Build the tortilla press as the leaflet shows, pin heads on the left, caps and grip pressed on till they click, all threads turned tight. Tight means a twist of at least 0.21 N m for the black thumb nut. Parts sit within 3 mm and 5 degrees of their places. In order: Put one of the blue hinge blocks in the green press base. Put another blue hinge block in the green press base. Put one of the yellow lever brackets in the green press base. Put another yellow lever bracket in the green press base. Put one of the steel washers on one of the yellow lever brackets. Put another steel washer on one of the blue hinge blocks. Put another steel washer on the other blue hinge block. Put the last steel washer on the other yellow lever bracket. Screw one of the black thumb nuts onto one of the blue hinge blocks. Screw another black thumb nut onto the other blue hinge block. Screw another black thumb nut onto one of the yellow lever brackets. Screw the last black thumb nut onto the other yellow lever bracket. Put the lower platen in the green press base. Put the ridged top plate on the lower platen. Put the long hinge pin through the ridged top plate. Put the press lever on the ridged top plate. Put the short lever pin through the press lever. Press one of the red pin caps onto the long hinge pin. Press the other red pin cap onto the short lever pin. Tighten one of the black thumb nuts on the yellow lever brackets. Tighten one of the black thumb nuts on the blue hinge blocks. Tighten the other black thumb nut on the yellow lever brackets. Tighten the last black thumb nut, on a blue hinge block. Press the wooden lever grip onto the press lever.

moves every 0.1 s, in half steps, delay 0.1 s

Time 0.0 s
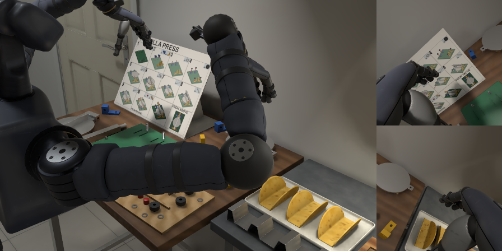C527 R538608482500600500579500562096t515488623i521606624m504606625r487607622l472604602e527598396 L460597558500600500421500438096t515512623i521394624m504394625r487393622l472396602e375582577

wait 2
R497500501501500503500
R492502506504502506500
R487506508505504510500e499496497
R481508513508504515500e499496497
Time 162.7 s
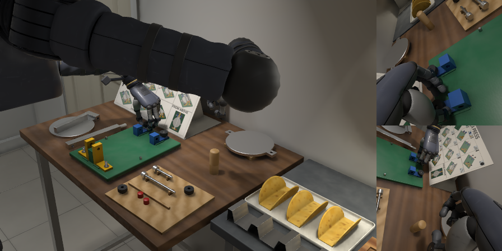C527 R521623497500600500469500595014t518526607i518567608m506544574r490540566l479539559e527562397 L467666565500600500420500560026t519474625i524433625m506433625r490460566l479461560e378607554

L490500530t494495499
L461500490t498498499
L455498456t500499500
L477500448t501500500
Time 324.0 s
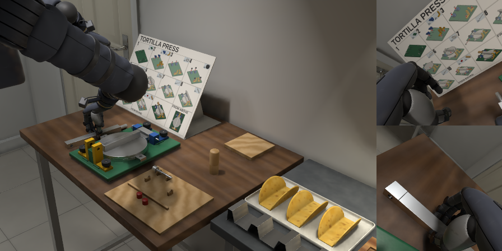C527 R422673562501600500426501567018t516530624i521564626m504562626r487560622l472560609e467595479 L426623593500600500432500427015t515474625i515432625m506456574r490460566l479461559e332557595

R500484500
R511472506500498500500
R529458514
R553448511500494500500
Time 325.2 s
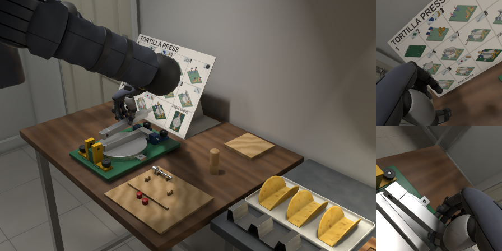C527 R452654547500600501411500546018t516530624i521564626m504562626r487560622l472560609e487584465 L426623593500600500432500427015t515474625i515432625m506456574r490460566l479461559e332556595

R493502483 L498500499
R497500497t499525491
hold
hold
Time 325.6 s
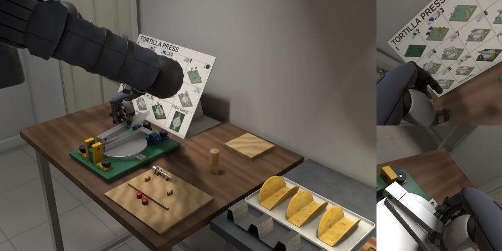C527 R451655543501600500410501544018t516530624i521564626m504562626r487560622l472560609e489584462 L426623593500600500432500427015t515474625i515432625m506456574r490460566l479461559e332556595

hold
R501496498501498503500
R500498500501496504500
R500500500500494506500
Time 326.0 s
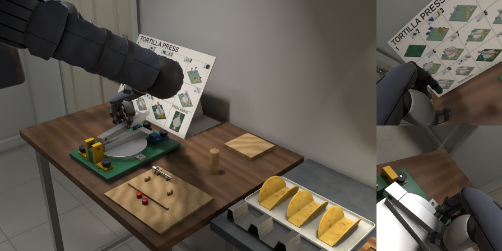C527 R451654543499600500410499543018t516530624i521564626m504562626r487560622l472560609e488584462 L426623593500600500432500427015t515474625i515432625m506456574r490460566l479461559e332557595

R498498499501494504500
hold
Rt498524491m501493497
hold
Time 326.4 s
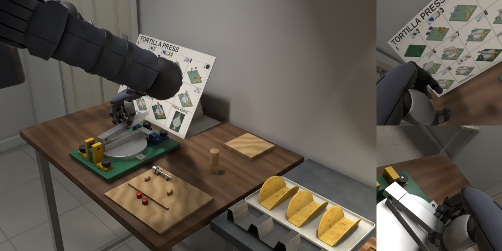C527 R451655543497600500409497540018t516530624i521564626m504562626r487560622l472560609e488585462 L426623593500600500432500427015t515474625i515432625m506456574r490460566l479461559e332557595

hold
R499500497499500502500
R497502495
R494504492
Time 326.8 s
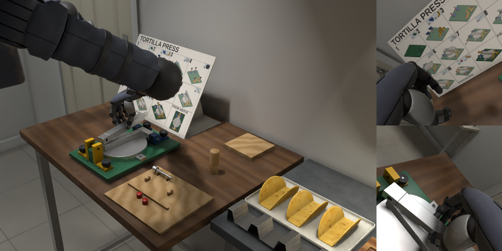C527 R450655543496600500409497540018t515530624i521564626m504562626r487560622l472560609e488585462 L426623593500600500432500427015t515474625i515432625m506456574r490460566l479461559e332557595

R492502491
R492500491
R495498496500504500500
R496498501500508500500
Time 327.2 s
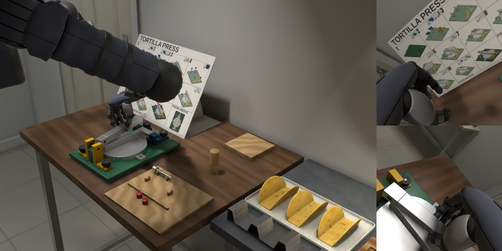C527 R449656541496600500409497541018t515530624i521564626m504562626r487560622l472560609e488586461 L426623593500600500432500427015t515474625i515432625m506456574r490460566l479461559e332557595

R500498500500510500500
R506498496502512501500
R511498491502512501500
R509496490500512500500
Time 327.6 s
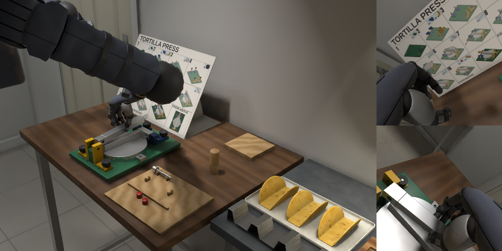C527 R450656541496600501412496548018t515530624i521564626m504562626r487560622l472560609e489586458 L426623593500600500432500427015t515474625i515432625m506456574r490460566l479461559e332557595

R509496492500512500500
R504498493500510500500
R499500489500506500500
R495500488500504500500
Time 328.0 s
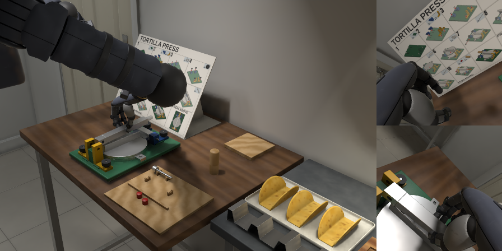C527 R451655539496600501416496555018t515530624i521564626m504562626r487560622l472560609e490586455 L426623593500600500432500427015t515474625i515432625m506456574r490460566l479461559e332557595

R495498488500504500500
R497500489500504500500
R497500489500504500500
R495502488
